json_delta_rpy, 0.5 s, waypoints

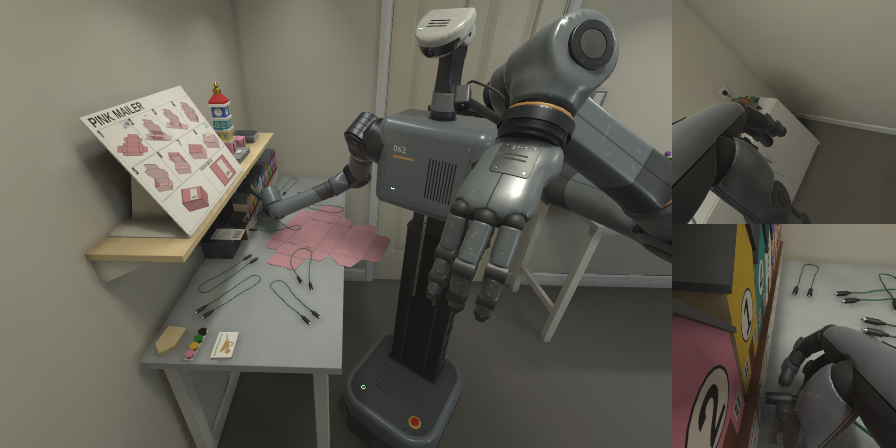R 66 -751 25, 22 -47 -85, -94 -35 -5, 5, tips 17 31 108, 25 62 109, 6 44 74, -13 41 66. L 557 240 523, 0 0 -100, -100 0 0, 96, tips 17 13 122, 29 -106 123, 6 -107 125, -18 -107 121. Base. Camera 872 301 743, -68 -53 -51, -61 79 0

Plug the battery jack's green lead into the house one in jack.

{"right": {"position": {"x": -16.3, "y": 23.0, "z": 36.0}, "grip": 0.11, "thumb": {"thumb_x": 0.3, "thumb_y": -3.2, "thumb_z": 0.1}, "index": {"index_x": 0.0, "index_y": 3.1, "index_z": 0.0}, "middle": {"middle_x": 0.0, "middle_y": 0.2, "middle_z": 0.1}, "ring": {"ring_x": -0.2, "ring_y": 0.1, "ring_z": 0.3}}, "left": {"position": {"x": -0.3, "y": 0.2, "z": 0.0}}}
